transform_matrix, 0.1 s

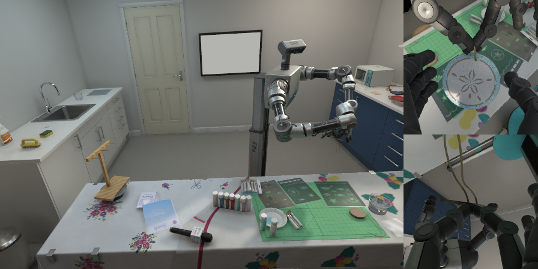R 477 -329 381, -7 49 -87, -99 -13 0, 0, tips 0 -8 146, 23 78 145, 0 3 147, -23 78 145. L 487 -286 356, -13 -78 -61, -97 21 -6, 89, tips 0 54 145, 23 -53 147, 0 -53 147, -23 -53 147. Base. Camera 494 -1879 1081, -49 75 -44, 85 52 -5
right matrix: 0.110 -0.992 -0.065 0.477 -0.860 -0.128 0.495 -0.329 -0.499 0.002 -0.866 0.381; gripper: 0.000; thumb: 0.000 -0.008 0.146; index: 0.023 0.078 0.145; middle: 0.000 0.003 0.147; ring: -0.023 0.078 0.145
left matrix: -0.181 -0.975 -0.131 0.487 -0.590 0.214 -0.779 -0.286 0.787 -0.064 -0.614 0.356; gripper: 0.089; thumb: 0.000 0.054 0.145; index: 0.023 -0.053 0.147; middle: 0.000 -0.053 0.147; ring: -0.023 -0.053 0.147
base: 0.000 0.000 0.000

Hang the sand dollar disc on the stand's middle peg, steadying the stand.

right matrix: 0.110 -0.992 -0.065 0.477 -0.859 -0.128 0.495 -0.329 -0.499 0.002 -0.866 0.381; thumb: 0.000 0.014 0.133; middle: 0.000 -0.031 0.125
left matrix: -0.181 -0.975 -0.132 0.487 -0.590 0.215 -0.779 -0.286 0.787 -0.063 -0.613 0.355; gripper: 0.082; thumb: 0.000 0.046 0.145; index: 0.023 -0.040 0.148; ring: -0.023 -0.040 0.148
